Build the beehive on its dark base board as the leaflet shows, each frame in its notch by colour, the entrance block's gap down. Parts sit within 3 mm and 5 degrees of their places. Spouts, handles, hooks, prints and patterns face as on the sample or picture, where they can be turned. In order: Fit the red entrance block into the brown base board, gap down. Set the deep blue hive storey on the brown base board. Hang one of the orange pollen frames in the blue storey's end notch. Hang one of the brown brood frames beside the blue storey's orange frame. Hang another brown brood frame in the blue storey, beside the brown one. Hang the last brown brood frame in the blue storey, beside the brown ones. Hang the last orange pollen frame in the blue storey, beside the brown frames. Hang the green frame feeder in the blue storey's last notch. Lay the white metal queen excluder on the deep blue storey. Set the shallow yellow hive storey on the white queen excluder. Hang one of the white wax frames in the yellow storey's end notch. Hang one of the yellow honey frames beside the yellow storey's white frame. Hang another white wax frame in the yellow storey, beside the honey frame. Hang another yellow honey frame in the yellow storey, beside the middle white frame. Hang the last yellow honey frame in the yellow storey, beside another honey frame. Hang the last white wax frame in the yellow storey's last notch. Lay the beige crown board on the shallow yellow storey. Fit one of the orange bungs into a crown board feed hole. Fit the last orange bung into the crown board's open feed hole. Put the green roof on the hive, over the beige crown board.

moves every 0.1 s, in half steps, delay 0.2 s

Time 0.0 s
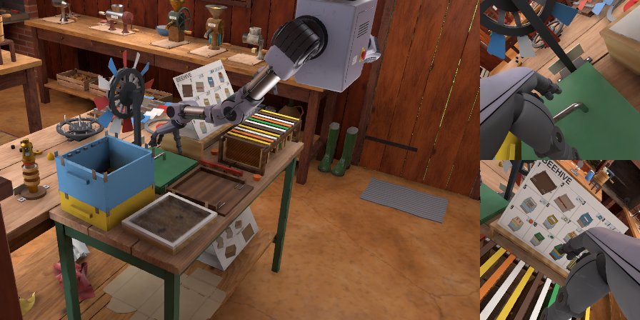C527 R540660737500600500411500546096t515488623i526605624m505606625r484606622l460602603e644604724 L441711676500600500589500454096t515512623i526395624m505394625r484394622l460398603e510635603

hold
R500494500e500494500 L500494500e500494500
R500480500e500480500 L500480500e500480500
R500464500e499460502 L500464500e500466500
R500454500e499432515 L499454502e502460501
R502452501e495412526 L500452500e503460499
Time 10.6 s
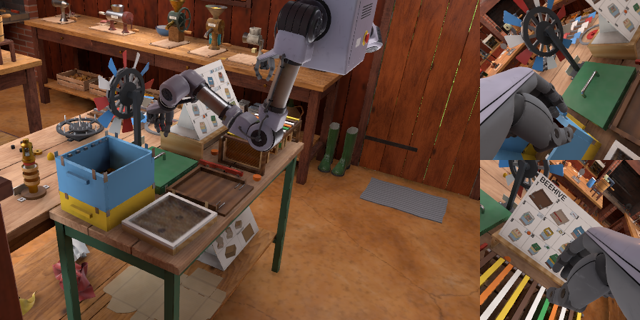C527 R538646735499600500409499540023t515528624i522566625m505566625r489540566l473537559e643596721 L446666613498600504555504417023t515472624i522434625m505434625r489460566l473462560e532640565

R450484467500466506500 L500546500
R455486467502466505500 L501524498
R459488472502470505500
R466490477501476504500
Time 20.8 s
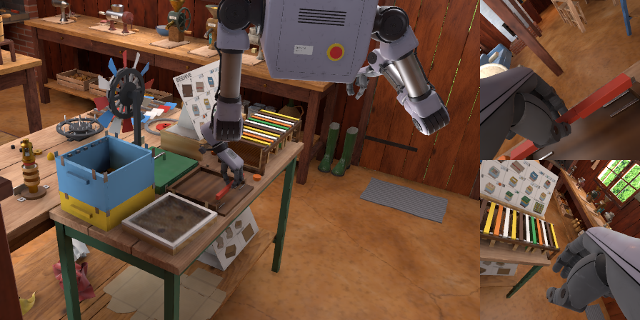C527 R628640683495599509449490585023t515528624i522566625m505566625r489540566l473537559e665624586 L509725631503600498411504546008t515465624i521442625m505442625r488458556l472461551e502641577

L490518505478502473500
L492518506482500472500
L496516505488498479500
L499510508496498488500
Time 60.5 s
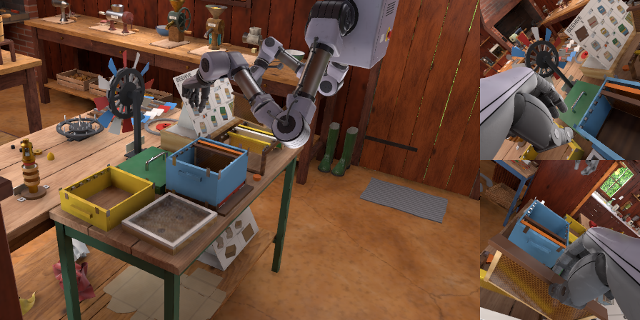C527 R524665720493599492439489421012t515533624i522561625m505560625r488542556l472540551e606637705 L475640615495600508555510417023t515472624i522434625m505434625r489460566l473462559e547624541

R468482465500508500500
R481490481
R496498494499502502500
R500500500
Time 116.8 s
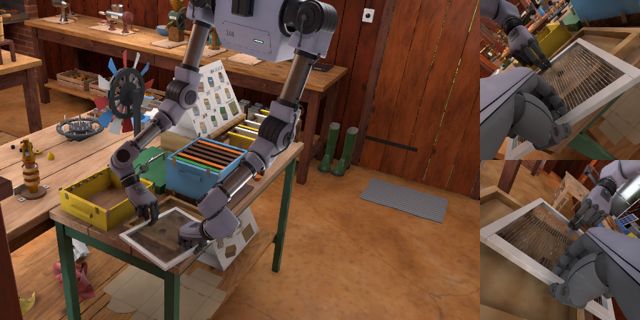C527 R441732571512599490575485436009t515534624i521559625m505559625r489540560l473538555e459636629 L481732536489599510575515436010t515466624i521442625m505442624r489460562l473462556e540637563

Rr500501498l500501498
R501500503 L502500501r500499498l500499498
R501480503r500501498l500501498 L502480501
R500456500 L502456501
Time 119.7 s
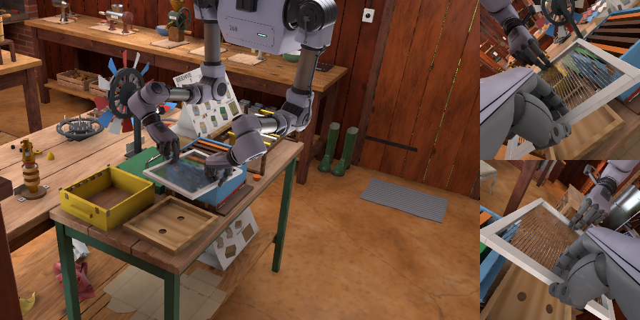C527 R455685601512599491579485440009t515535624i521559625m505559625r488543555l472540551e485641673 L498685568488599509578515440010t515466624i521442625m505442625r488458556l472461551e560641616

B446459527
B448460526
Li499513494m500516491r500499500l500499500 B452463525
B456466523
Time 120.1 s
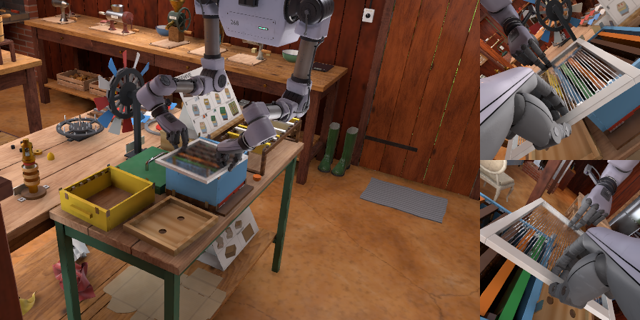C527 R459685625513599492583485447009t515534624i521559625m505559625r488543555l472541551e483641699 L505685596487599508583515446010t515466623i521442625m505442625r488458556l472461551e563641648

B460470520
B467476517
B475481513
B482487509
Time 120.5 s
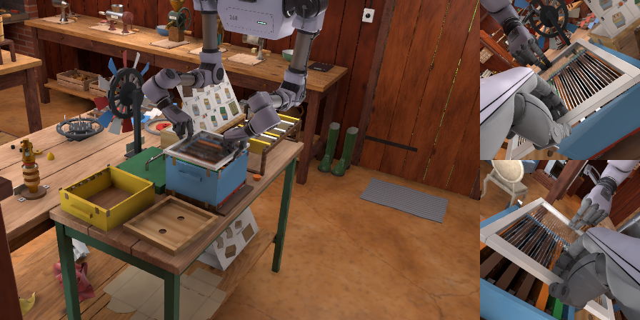C527 R461685646514599493587485453009t515534624i521559625m505559625r488543555l472541551e480641721 L508685620487599507587515452010t515466623i521442625m505442625r488457556l472460551e563641676

B490493505
hold
hold
hold
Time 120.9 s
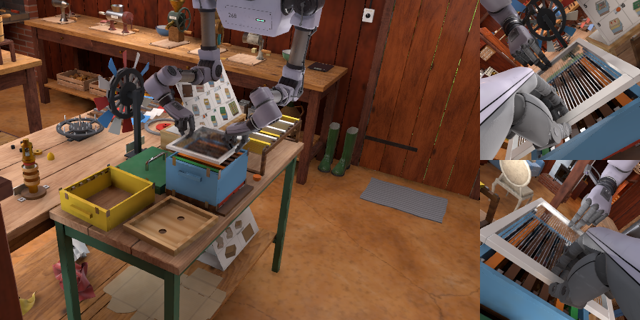C527 R462685654514599493588485455009t515535624i521559625m505559625r488543555l472541551e478641730 L510685630487599507588515455010t515466623i521442625m505442625r488457556l472460551e562641687

hold
hold
hold
R498520506 L498522506
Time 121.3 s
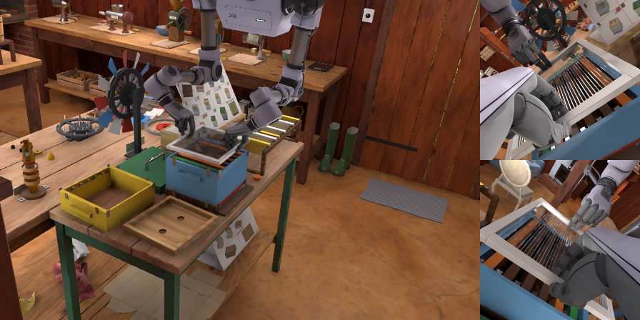C527 R462685654514599493588485455009t515535624i521559625m505559625r488543555l472541551e478641730 L510685629487599507588515455010t515466623i521442625m505442625r488457556l472460551e562641687

R496540511499500502500 L497542509499500502500
R496542511 L497544509
R499532502 L499532502
R499526497 L499524497
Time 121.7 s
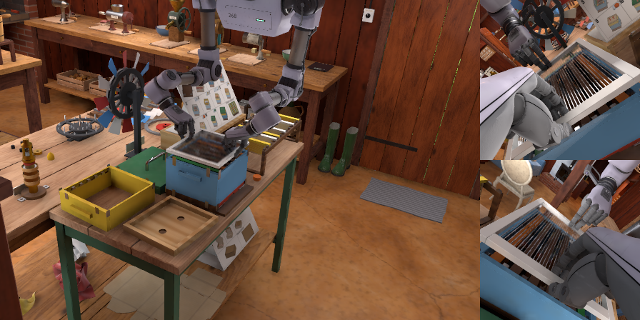C527 R461691655513599493588485456009t515534624i521559625m505559625r488543555l472541551e477641731 L509691631486599507588515455010t515466623i521442625m505442625r488457556l472460551e562641688

R500520500 L501518498
R500512500 L500512500t505473488i499512496m500516491
R500506500t504522492i499488496m500489495 L500506500t503479492i499509497m500513494
Rt501508498i500496499m500496499 L501502498500500500500t501493498i500503499m500504498
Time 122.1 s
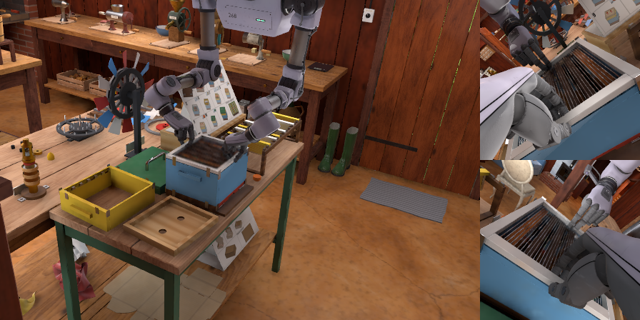C527 R461696655513599493588485456009t515534624i521559625m505559625r488543555l472541551e476641731 L509696631486599506588515455010t515466623i521442625m505442625r488457556l472460551e562641688

R502502501t500499500i500501500m500501500 L501502498t499500500i500499500m500499500
Lt500501500
Ri500501500m500501500 Li500499500
Rt500500499i500501500m500501500 Lt500501500m500499500
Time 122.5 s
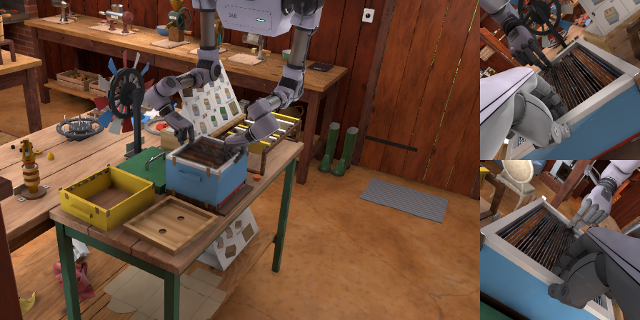C527 R461697655513599493588485456012t515532624i522560625m505560625r488543555l472541551e476641731 L509697631486599506588515455013t515468624i522440625m505440625r488457556l472460551e562641687

Rt500498500i500503500m500503500 Lt500503500i500497500m500497500
Rt500496500i500505500m500505500 Li500496500m500496500
R500498500i501505500m500505500 L502498501
R500478500t500498500i500505500m500504500 L500480500i500497500
R496458492500502500500t500499500r500499503l500499502 L499460496498502499500t500501500i500498500m500498500r500501503l500501503
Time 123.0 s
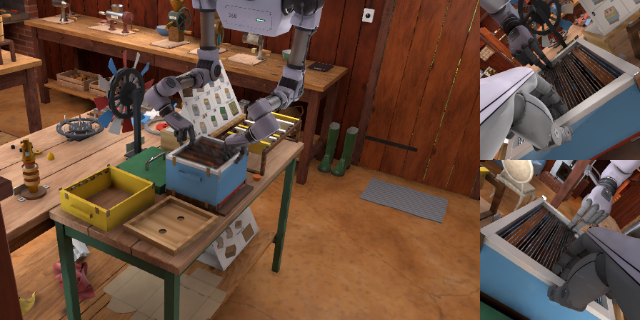C527 R461697655513599493588485455019t515529624i522563625m505564625r488543555l472541551e476641731 L509697630486599506588515455019t515471624i522437625m505437625r488457556l472460551e563641687

R487452470494510504500t500499500i500501500r500497506l501498505 L496454471493508502500t500502500i500498500m500498500r500501505l500501504
R478458443488518509500r500498507l501497505 L491458442486514503500m500498500r500501505l500501504
R471470422483522511500r500498506l500498506 L489472418480518503500r500501506l500501504
R467484416483524511500r500500505 L488490411477520505500r500501505l500501504
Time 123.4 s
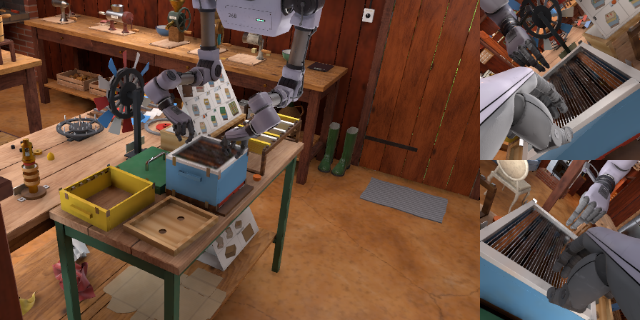C527 R459689651510599490586486451024t515528624i522567625m505566625r488541560l473539554e477641730 L508689626485599503586514451023t515472624i522434625m505435625r488458559l473461554e562641686

R465490415483526511500r500500503 L488496409477520505500r500501504l500501503
R465492413483528513500l500500501 L488498409477520505500
R470508419483526513500l500500501 L489512418479518505500
R475528434485520512500 L492530433483516505500l500500501
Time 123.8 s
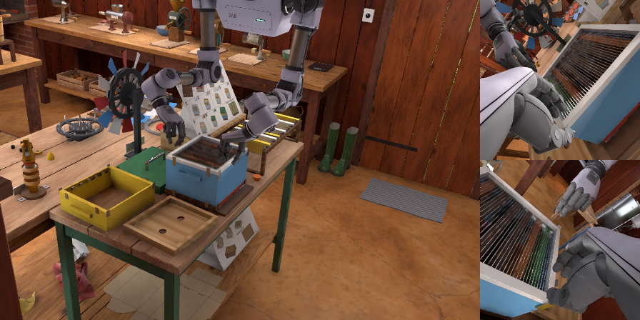C527 R451685632499597477577486438024t515527624i522567625m505566625r489540565l473537559e477640722 L506686606482598489577507437024t515473624i522434625m505434625r489460565l473462559e559640670

R484540462491512507500 L497540461489508502500
R493538485 L499538485494502500500
R500526500 L499526502
R500508500 L499508502500500500500
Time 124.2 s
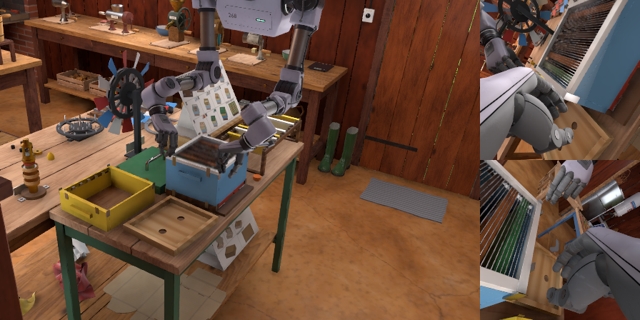C527 R446690620490595470570485430024t515527624i522567625m505566625r489540566l473537560e477639715 L504693593478596481571502429024t515473624i522434625m505434625r489460566l473462560e557637658

L500500500
hold
hold
B502503496
B504507489
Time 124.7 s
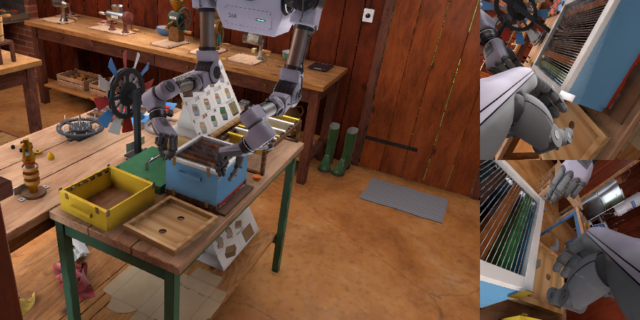C527 R446693620489595469570485430024t515527624i522567625m505566625r489540566l473537560e476639715 L504695594478596481571502429024t515473624i522434625m505434625r489460566l473462560e556637657

B507512481
B510517473
B514522466
B517526459
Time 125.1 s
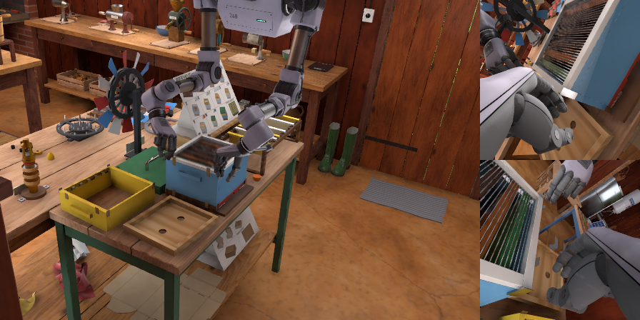C527 R445693620488595470567485428024t515527624i522567625m505566625r489540566l473537560e478639714 L502695592477596481568502427024t515473624i522434625m505434625r489460566l473462560e556637653

R501500498 B519530452
B521534445
B524537441
B526539436
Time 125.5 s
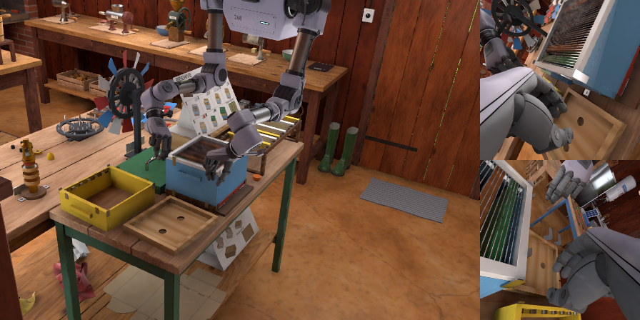C527 R440693618485595471558485420024t515527624i522567625m505566625r489540566l473537560e485639708 L493695584475596484559502419024t515473624i522434625m505434625r489460566l473462560e554637638

B529542430
B530545428
B532548423
B533549420
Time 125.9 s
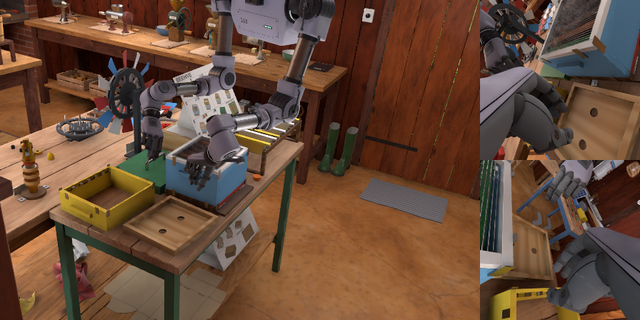C527 R432693618480595475541485410024t515527624i522567625m505566625r489540566l473537560e493639697 L478695574473596489542502409024t515473624i522434625m505434625r489460566l473462560e548637616

B533549419
B534550418
B534549419
B534549419
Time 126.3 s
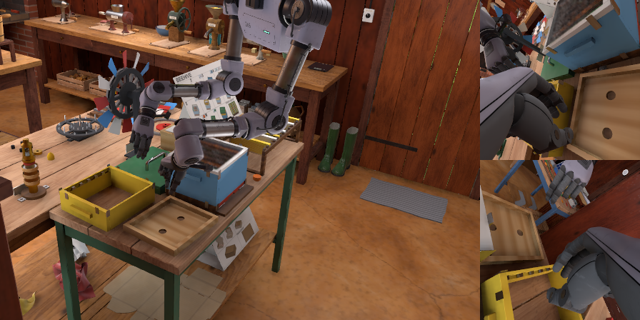C527 R423693620474595480518485403024t515527624i522567625m505566625r489540566l473537560e501639682 L456695566471596496519502402024t515473624i522434625m505434625r489460566l473462560e535637589

B534549418
B532547423
B532547424
B530544428
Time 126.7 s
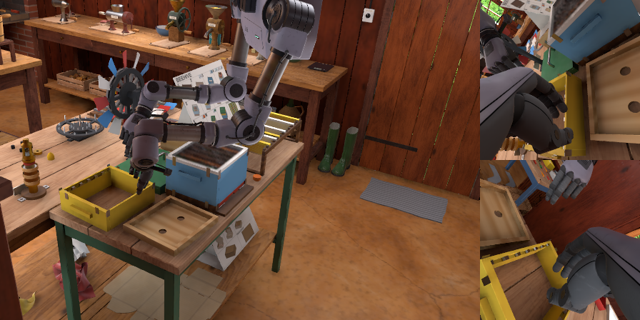C527 R414693623470595487494485401024t515527624i522567625m505566625r489540566l473537560e505639664 L432695563471596503494502400024t515473624i522434625m505434625r489460566l473462560e515637566

B528542432
B525539436
B523536442
B521532448
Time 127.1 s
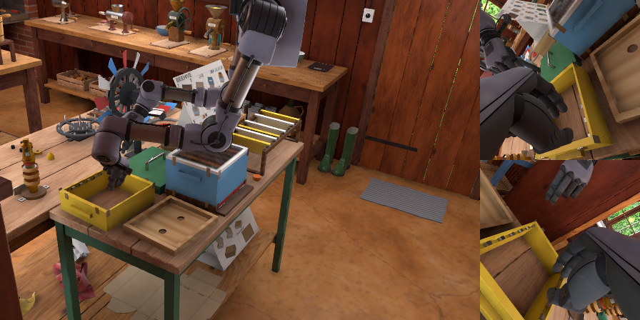C527 R406693629468595494472485405024t515527624i522567625m505566625r489540566l473537560e504639648 L411695566472596510472502404024t515473624i522434625m505434625r489460566l473462560e492637551

B519529454
B515524461
B512521467
B509516475
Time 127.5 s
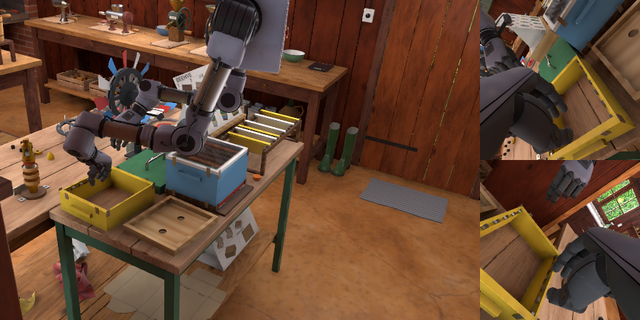C527 R402693633467595500457485411024t515527624i522567625m505566625r489540566l473537560e502639637 L396695570474596514457502410024t515473624i522434625m505434625r489460566l473462560e474637543

B506511483
B504506491
hold
hold
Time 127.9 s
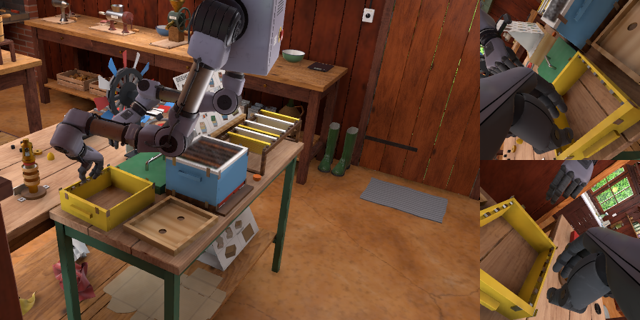C527 R400693636468595502450485415024t515527624i522567625m505566625r489540566l473537560e500639631 L389695574476596516450502414024t515473624i522434625m505434625r489460566l473462560e464637540

hold
hold
hold
R508524496 L507522498
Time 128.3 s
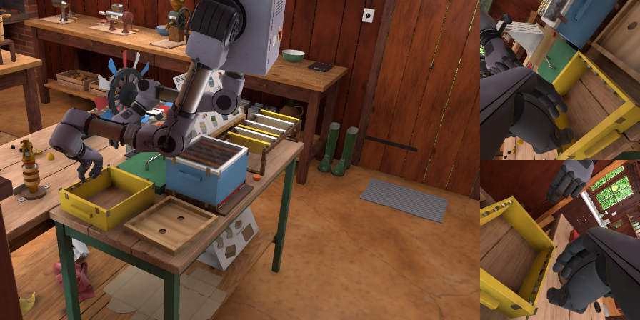C527 R400693636468595503450485415024t515527624i522567625m505566625r489540566l473537560e500639631 L389695574476596516449502414024t515473624i522434625m505434625r489460566l473462560e464637540

R513550494 L514546497
R512576496 L514570497
R503592499 L504586499
R499594502 L500586500
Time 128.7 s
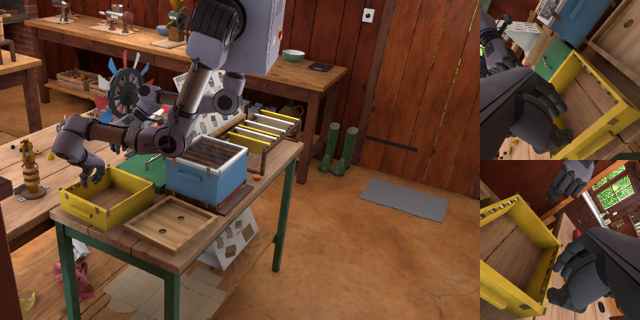C527 R401700635468595502450485415024t515527624i522567625m505566625r489540566l473537560e500639631 L391702573476596516449502414024t515473624i522434625m505434625r489460566l473462560e464637539

R499586502 L500578500
R500564500 L500558500
R501540498t500501500m500499500 L500538500m500501500
R502522501t500504500i500496500m500496500 L500520500t500497500i500504500m500504500
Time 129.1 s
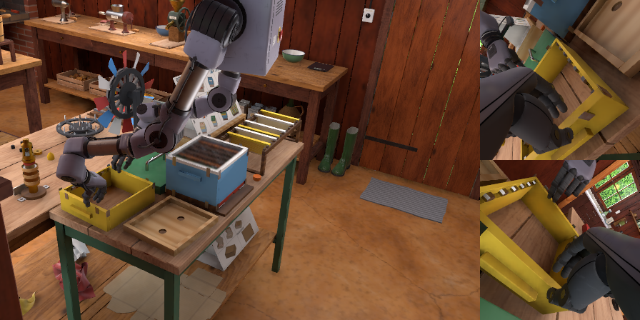C527 R402720636468595502449485415024t515527624i522567625m505566625r489540566l473537560e495639636 L391720574476596517449502414024t515473624i522434625m505434625r489460566l473462560e458635541

R502510501 L500508500
Rt500504500i500496500m500496500 Li500504500m500504500
R498498499t500503500i500496500m500496500 Lt500497500i500504500m500504500
Rt500503500i500496500m500496500 Li500504500m500504500
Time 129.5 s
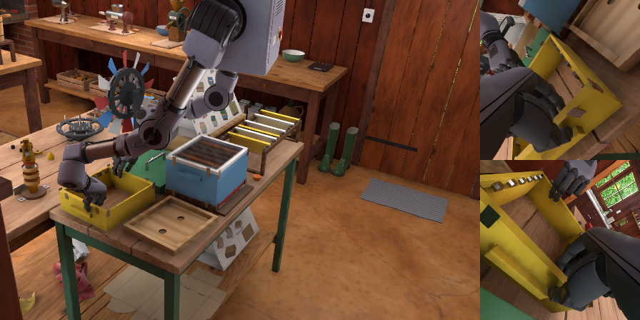C527 R402724636468595502450485415017t515531624i522563625m505563625r489540566l473537560e492638638 L391724574476596517449502414018t515470624i522437625m505437625r489460566l473462560e454633542

Rt500499500i500496500m500495500 Lt500497500i500504500m500505500
Rt501500500m500499500 Lt500497501i500499500m500499500
Rt502515495i500494498m500493497r500500499l500500499 Lt501494499i500503499m500503499
Rt503531487i499487495m500487493r500500497l500500497 Lt502479492i499511496m500511494r500500498l500500498
Rt505540479i499482491m500481489 L500500500t504467483i498519492m500519490r500500497
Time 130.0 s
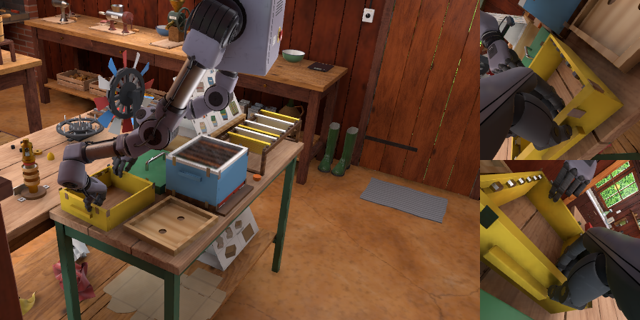C527 R401724635468595502450485415013t515531624i522559625m505560626r489540566l473537560e492638638 L391724574476596517449502414013t515468624i522440625m505440626r489460566l473462560e454633542

Rt505537480r500500497l500500497 Lt505464481i498520491m500520489l500500497
Rt506537480i498481491m500480489r500500497l500500498 Lt505464481i498521491m500520490r500500497
Rt506537481l500500498 Lr500500497l500500498
Rr500500497l500500498 Lm500520489l500500498
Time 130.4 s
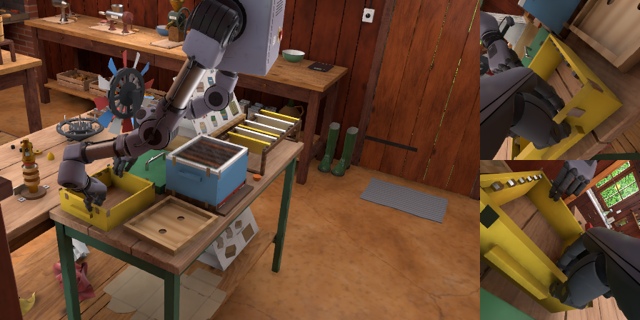C527 R402724636468595503450485415009t514535623i521559625m505559625r489540562l473538556e492638638 L391724573476596516449502414009t515465623i521442625m505441625r489460563l473462558e454633542

Lt505465482m500519490r500500497l500500498
Rt506535482i498481492m500481490r500501497l500501498 Lt505467484i498518492m500518491l500500498
Lt505469485i499517493m500517491r500499497l500499498
Rt505534483i499482492m500482490r500501498l500501498 Lt504471486m500516492l500499498
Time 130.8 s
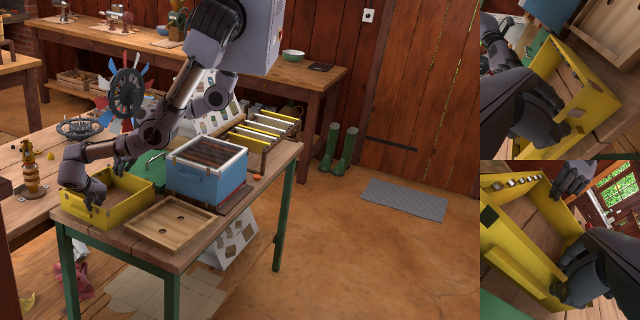C527 R402724636468595503450485415009t514535623i521559625m505559625r489540559l473538554e492638638 L391724573476596517449502414009t515465624i521442625m505442625r489460559l473462555e454633542

R499498497t505533484i499483493r500501499 Lt504472487i499516493m500515492l500499498
Rm500482491r500501499l500501499 Lt504473488i499515494r500499499l500499498
Rt505532485r500501499 Lm500514493
R500498500m500483491l500501499
hold
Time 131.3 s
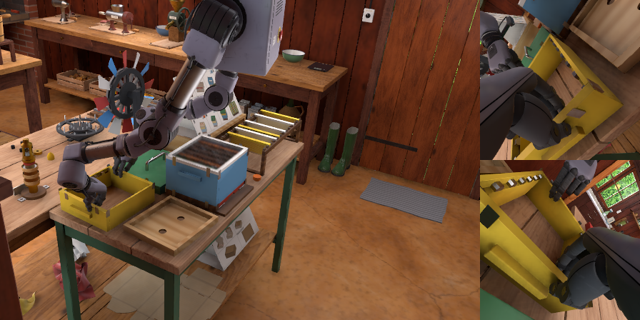C527 R401724635468595503450485415009t514535623i521559625m505559625r488542556l472539551e492638638 L391724573476596516449502414010t515466624i521442625m505442625r488458557l472461551e454633542

R500486500 L500486500
R500462500t505531486i499484493 L500462500t504471487m500515492r500499499l500499500
R500436500 L500438500
R500416500 L500416500
R498404499 L498404499
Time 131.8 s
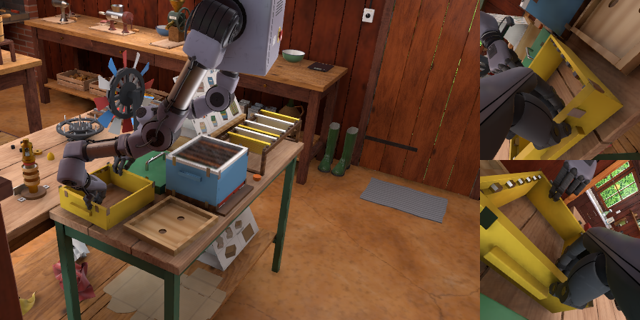C527 R402720635468595503450485415009t515535624i521559625m505559625r488543555l472540551e494638637 L391720573476596516449502414009t515466624i521442625m505442625r488458556l472460551e457634541

R497404501 L497404501
R495404507500498500500 L496404505
R492404512 L495404513500498500500
R486408522500496500500 L493410521500496500500
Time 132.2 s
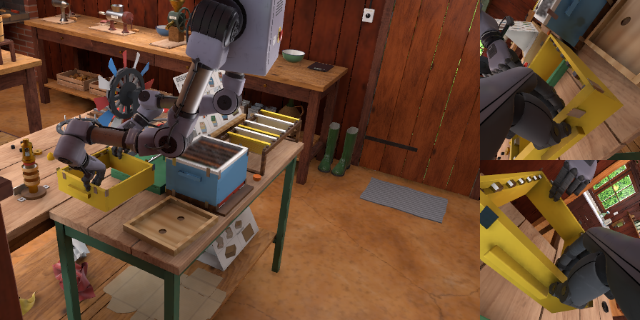C527 R402701635468595503450485415009t515535624i521559625m505559625r488543555l472540551e501639632 L391701573476596516449502414009t515466624i521442625m505442625r488457555l472460551e465637539

R480412533500496500500 L491412531501494498500
R478426537500496500500 L488426534501494498500
R480446531500494500500 L489446530
R486466522 L494466521500498500500
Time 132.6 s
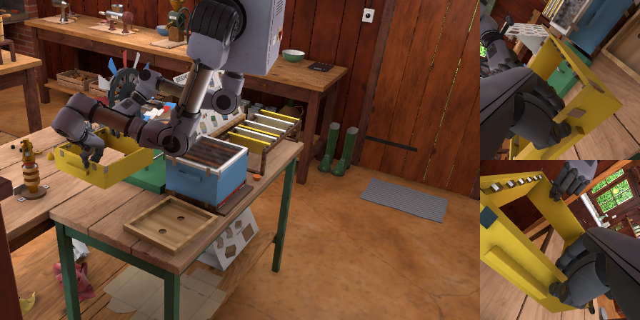C527 R399681640468595502452486414009t515535624i521559625m505559625r488543555l472540551e498639633 L390681578475596516451502413009t515466624i521442625m505442625r488457555l472460551e466637543

L497486509500498500500
R499496502
hold
hold
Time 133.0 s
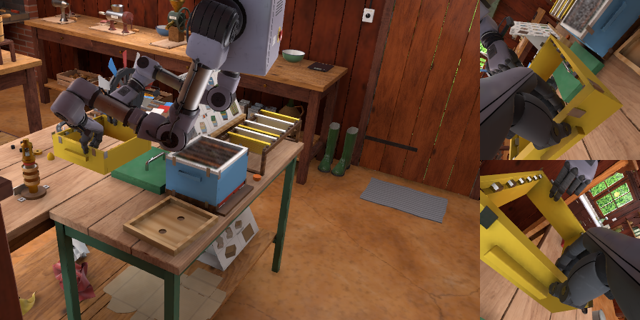C527 R396673645468595502454486412009t515535624i521559625m505559625r488543555l472540551e494639639 L389673582475596515453502412009t515466624i521442625m505442625r488457555l472460551e465636548

hold
R500500500
R500502500 L500498500
hold
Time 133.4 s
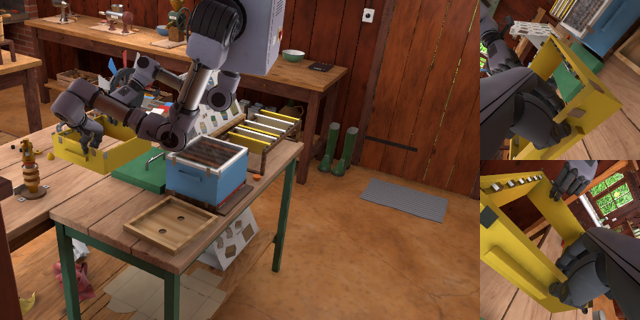C527 R396673645468595502454486412009t515535624i521559625m505559625r488543555l472540551e495639639 L389673582475596515453502412009t515466624i521442625m505442625r488457555l472460551e465636548

hold
hold
B498499500
B492495500
B484490500
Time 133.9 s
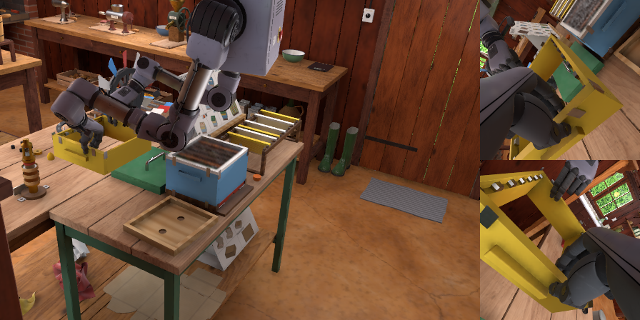C527 R396674645468595501454486412009t515535624i521559625m505559625r488543555l472540551e495639639 L389673582475596515453502412009t515466624i521442625m505442625r488457555l472460551e465636548

B475485500
B467481501
B459477501
B453473500
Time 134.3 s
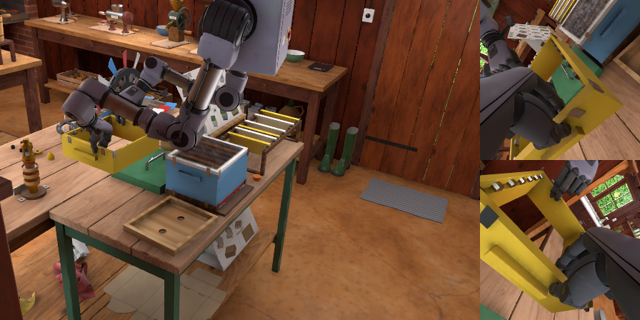C527 R405673648468595501454486412009t515535624i521559625m505559625r488543555l472540551e502639641 L398673585475596515453502412009t515466624i521442625m505442625r488457555l472460551e472636550

B450471500
B446468501
B443467501
B442466500
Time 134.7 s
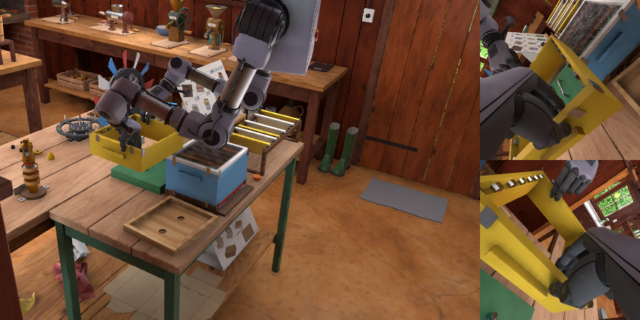C527 R428673655468595501454486412009t515535624i521559625m505559625r488543555l472540551e524639648 L421673592475596515454502411009t515466624i521442625m505442625r488457555l472460551e494636557

B442466500
B444467501
B447469501
B450471501
